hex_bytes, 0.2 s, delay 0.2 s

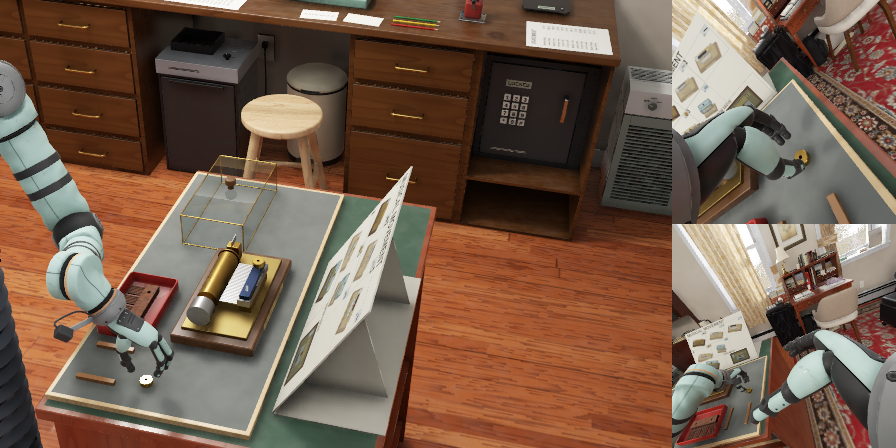R -531 815 825, 50 41 76, 80 10 -59, 81, tips 13 -10 103, 18 89 104, 3 90 105. L -285 1037 1015, 1 100 0, -99 1 11, 33, tips 13 -17 104, 18 -62 105, 4 -62 105. Base. Camera 1894, 2 58 81, 100 -4 0

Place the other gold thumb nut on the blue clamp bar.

8008008008008008000008008008008008008008008008007F980684A7F87F77FF966800800800800800800800800800800800800
